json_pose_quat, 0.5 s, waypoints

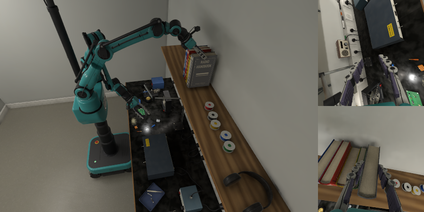R 825 -264 734, 74 0 -68, -1 -100 0, 43. L 436 -292 276, 60 -37 -71, -77 0 -64, 50. Camera 378 -1183 1278, 13 69 -72, 98 -18 0
{"right": {"position": [0.825, -0.264, 0.734], "rotation": [0.000, -0.916, 0.005, -0.402], "gripper": 0.043}, "left": {"position": [0.436, -0.292, 0.276], "rotation": [0.113, -0.607, 0.699, -0.361], "gripper": 0.050}}

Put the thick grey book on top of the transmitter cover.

{"right": {"position": [0.642, -0.321, 0.751], "rotation": [0.002, -0.913, -0.008, -0.409], "gripper": 0.034}, "left": {"position": [0.436, -0.291, 0.276]}}
